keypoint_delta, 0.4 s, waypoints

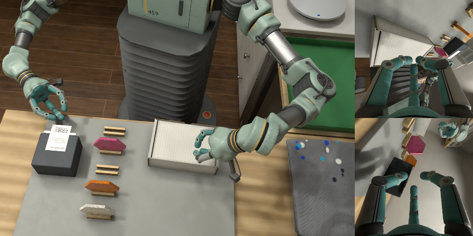R -324 956 584, 70 11 -70, -1 -99 -16, 32, tips 0 -24 147, 21 12 146, -20 12 147. L 117 896 441, -51 83 24, -59 -13 -80, 9, tips 0 13 146, 10 -6 146, -11 -6 146. Camera 1854, 5 85 52, 100 -6 0

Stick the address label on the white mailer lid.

R502506492499507499499498497t500500500i500500501m500500500 L500500499502500500502500501t500500500i500500500m500500500
